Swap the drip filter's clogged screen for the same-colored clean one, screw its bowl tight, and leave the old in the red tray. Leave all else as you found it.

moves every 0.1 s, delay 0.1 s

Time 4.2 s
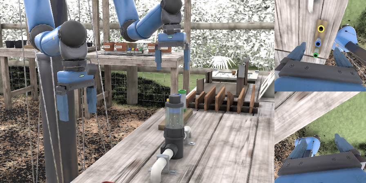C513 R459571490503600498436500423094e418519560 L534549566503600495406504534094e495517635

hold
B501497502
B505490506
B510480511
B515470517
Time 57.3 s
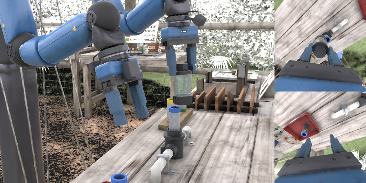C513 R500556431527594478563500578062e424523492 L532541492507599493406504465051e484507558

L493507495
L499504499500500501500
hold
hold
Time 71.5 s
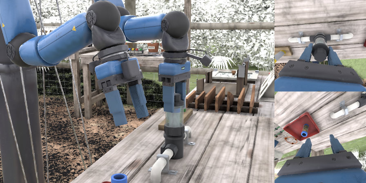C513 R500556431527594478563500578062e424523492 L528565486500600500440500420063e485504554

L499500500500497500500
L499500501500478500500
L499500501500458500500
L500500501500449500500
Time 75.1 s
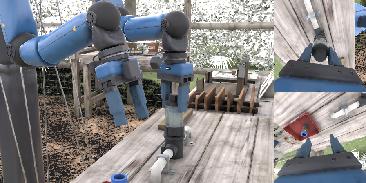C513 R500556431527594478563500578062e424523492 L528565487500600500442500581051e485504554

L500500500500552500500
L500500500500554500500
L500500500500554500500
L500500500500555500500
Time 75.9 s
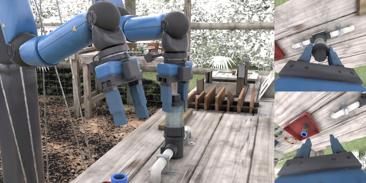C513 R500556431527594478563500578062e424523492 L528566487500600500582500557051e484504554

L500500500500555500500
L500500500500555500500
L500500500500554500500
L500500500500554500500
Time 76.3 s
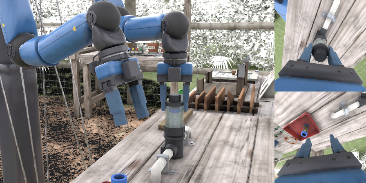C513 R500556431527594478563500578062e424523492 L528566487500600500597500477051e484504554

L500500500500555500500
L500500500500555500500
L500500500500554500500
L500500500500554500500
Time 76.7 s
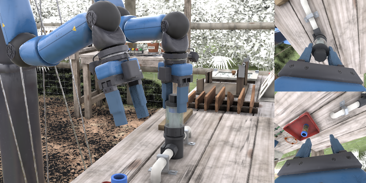C513 R500556431527594478563500578062e424523492 L528566487500600500549500413051e484504554

L500500500500554500500
L500500500500550500500
L500500500500541500500
L500500500500524500500
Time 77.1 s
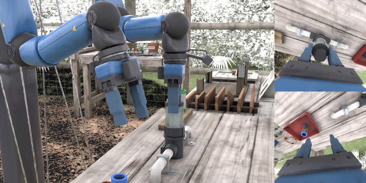C513 R500556431527594478563500578062e424523492 L528566487500600500471500404051e485504554

L500500500500508500500
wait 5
L501500500
hold
hold
L501500500500500500513
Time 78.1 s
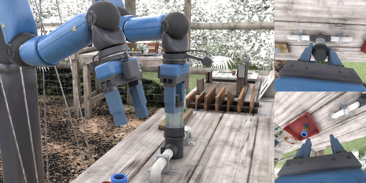C513 R499556431527594478563500578062e424523492 L528566487500600500451500413051e485504554

hold
hold
hold
hold
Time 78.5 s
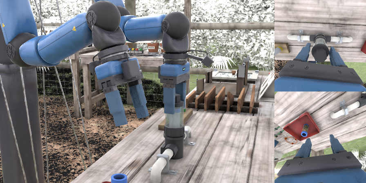C513 R500556431527594478563500578062e424523492 L528566487500600500451500413064e485504554

L499500500
L499500500500489500500
L499500500500468500500
L500499500500453500500
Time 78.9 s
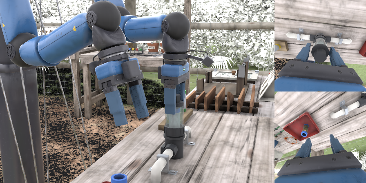C513 R500556431527594478563500578062e424523492 L528566486500600500464500407064e485504554

L500499500500447500500
L500500500500445500500
L500500500500446500500
L499500500500446500500
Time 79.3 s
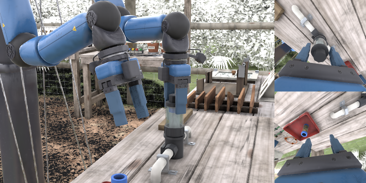C513 R500556431527594478563500578062e424523492 L528566486500600500542500409064e485504554

L499500500500445500500
L500500501500445500500
L500499501500446500500
L500499500500446500500
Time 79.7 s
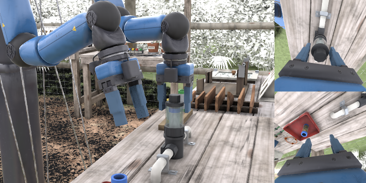C513 R500556431527594478563500578062e424523492 L528566487500600500595500470064e485504554

L500500500500445500500
L500500500500446501500
L500500500500446501500
L500499500500446500500
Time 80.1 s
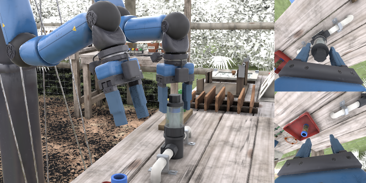C513 R500556431527594478563500578062e424523492 L528566486500600500581500559064e485504554

L500499500500445500500
L499500500500445500500
L500500500500446500500
L500500500500446500500
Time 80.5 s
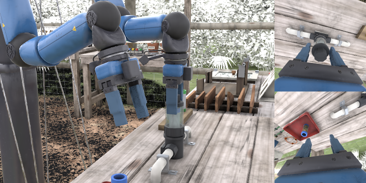C513 R500556431527594478563500578062e424523492 L528566486500600500521500598064e485504554

L500499500500446500500
L500499501500446500500
L500500501500447500500
L499500500500460500500
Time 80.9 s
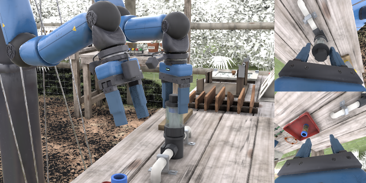C513 R500556431527594478563500578062e424523492 L528566486500600500442500582064e485504554

L499500500500482500500
L500499500500496500500
hold
L500500500500500500473
hold
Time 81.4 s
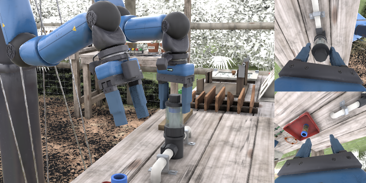C513 R500556431527594478563500578062e424523492 L528566486500600500423500564064e485504554

hold
hold
hold
hold
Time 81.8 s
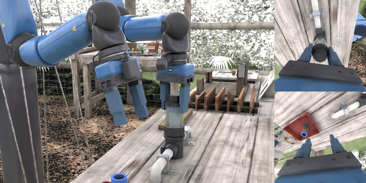C513 R500556431527594478563500578062e424523492 L528566487500600500423499564051e485504554

L501499500500507499500
L501499500500520499500
L501499499499534500500
L500499499499546500500
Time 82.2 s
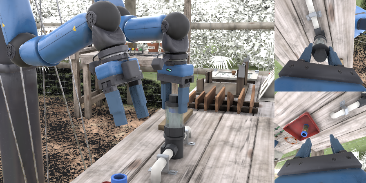C513 R500556431527594478563500578062e424523492 L528566487500600500438499578051e485504554

L500499499499553500500
L501499499499555500500
L500499500499555500500
L500499500499554500500
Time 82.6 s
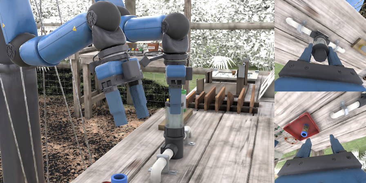C513 R500556431527594478563500578062e424523492 L528566487500600501513499599051e485504554

L500499500499554500500
L500499500499554500500
L500499500499555500500
L500499500500555501500
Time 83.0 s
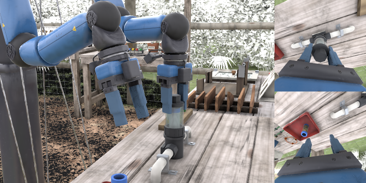C513 R500556431527594478563500578062e424523492 L528566487500600500582499558051e484504554

L500499500500554501500
L500499500500554501500
L500499500500555501500
L500499500500555501500
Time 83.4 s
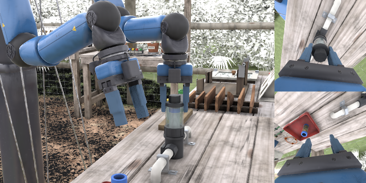C513 R500556431527594478563500578062e424523492 L528566487501600500598499479051e484504554

L500499500500555501500
L501499500500555501500
L501499500500549501500
L501499500500539500500
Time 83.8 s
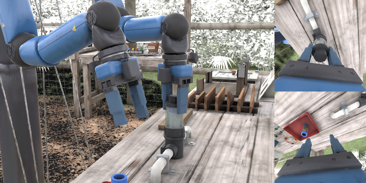C513 R500556431527594478563500578062e424523492 L528567487500600500550499414051e484504554

L501499500501533500500
L501499500501531500500
L501499500501528500500
L501499500501524500500
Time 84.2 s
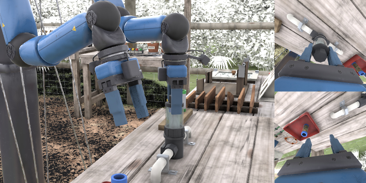C513 R500556431527594478563500578062e424523492 L528567487500600499498499400051e485504554

L501499500501520500500
L501499500501517500500
L501499500501515500500
L501499500501513500500
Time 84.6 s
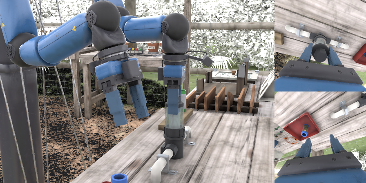C513 R500556431527594478563500578062e424523492 L528567487500600500475499403051e485504554

L501499500501510500500
hold
hold
L501499500500503499529
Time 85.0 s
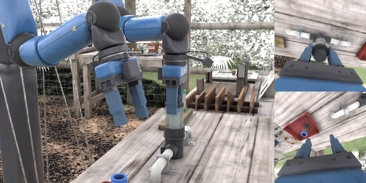C513 R500556431527594478563500578062e424523492 L528567487500600500466500406051e485504554

hold
hold
L500499500500502500500
hold
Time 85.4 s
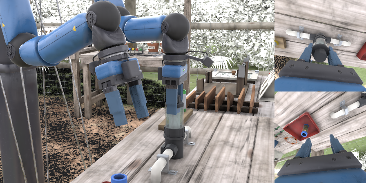C513 R500556431527594478563500578062e424523492 L528567486500600500466500406057e485504554

hold
hold
hold
L500499500
L500494500
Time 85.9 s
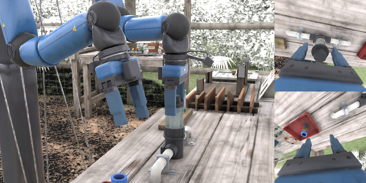C513 R500556431527594478563500578062e424523492 L528566486500600500464500407080e485504554

L500486500
L499476501
L500467501
L504465505498499498500
